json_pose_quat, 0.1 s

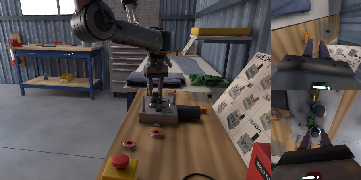R 252 33 86, 0 0 -100, -93 -36 0, 33. L 305 272 157, 62 0 -79, 74 -35 58, 24. Base. Camera 291 -775 359, -15 94 -31, 99 16 0
{"right": {"position": [0.252, 0.033, 0.086], "rotation": [0.001, 0.824, -0.567, 0.001], "gripper": 0.033}, "left": {"position": [0.305, 0.272, 0.157], "rotation": [0.188, 0.777, 0.538, 0.268], "gripper": 0.024}, "base": [0.000, 0.000, 0.000]}

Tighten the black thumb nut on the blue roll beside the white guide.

{"right": {"rotation": [0.001, 0.930, -0.367, 0.002]}, "left": {"position": [0.305, 0.273, 0.157]}}
